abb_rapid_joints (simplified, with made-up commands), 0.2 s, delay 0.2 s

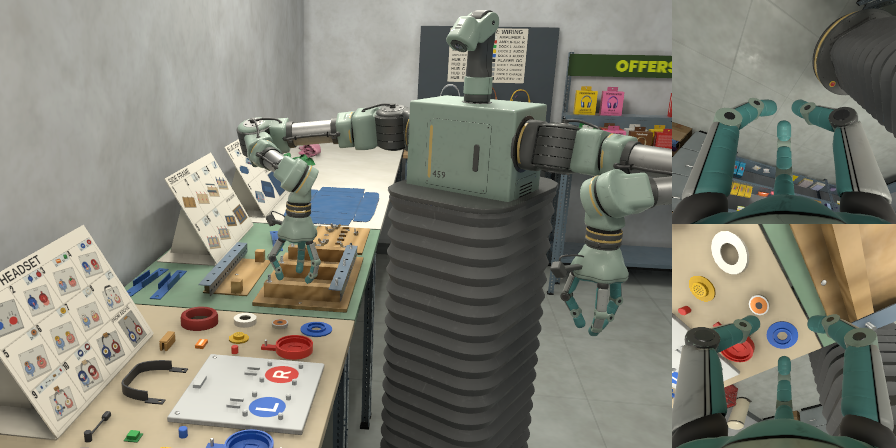R joints 79 64 -98 135 -139 99 72, 338 -290 115, 2 -3 -100, -87 50 -4, 62, tips 0 -39 147, 33 19 147, -34 20 147. L joints 104 87 -109 131 -125 103 -78, 314 410 188, 0 0 -100, 0 -100 0, 21, tips 0 19 146, 16 -9 147, -16 -9 147. Torso joints 433. Base. Camera 1463 742 702, -74 -60 -29, -63 78 1
T_ROB_R: MoveAbsJ [78.6,64.5,-98.1,135.4,-138.9,98.9,72.4], v10, fine, tool0;
T_ROB_R: g_MoveTo 61.9;
T_ROB_R: Set_thumb [0.0,-39.1,146.7];
T_ROB_R: Set_index [33.5,19.4,147.0];
T_ROB_R: Set_middle [-33.6,20.0,146.8];
T_ROB_L: MoveAbsJ [103.6,86.7,-108.8,130.5,-125.1,103.3,-78.5], v10, fine, tool0;
T_ROB_L: g_MoveTo 21.1;
T_ROB_L: Set_thumb [0.0,19.0,146.5];
T_ROB_L: Set_index [15.9,-9.1,146.5];
T_ROB_L: Set_middle [-15.9,-9.0,146.6];
Set_torso [433.1];
Set_base [0.0,0.0,0.0];

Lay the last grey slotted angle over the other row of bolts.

T_ROB_R: MoveAbsJ [74.9,86.5,-98.0,132.4,-138.7,89.9,63.7], v500, fine, tool0;
T_ROB_R: g_MoveTo 62.5;
T_ROB_R: Set_thumb [0.0,-39.2,146.8];
T_ROB_R: Set_index [34.0,19.5,147.1];
T_ROB_R: Set_middle [-34.3,20.8,146.3];
T_ROB_L: MoveAbsJ [103.6,86.6,-108.8,130.4,-125.1,103.2,-78.5], v10, fine, tool0;
T_ROB_L: g_MoveTo 21.2;
T_ROB_L: Set_thumb [0.0,19.4,147.2];
T_ROB_L: Set_index [16.3,-9.2,146.7];
T_ROB_L: Set_middle [-16.3,-9.1,146.7];
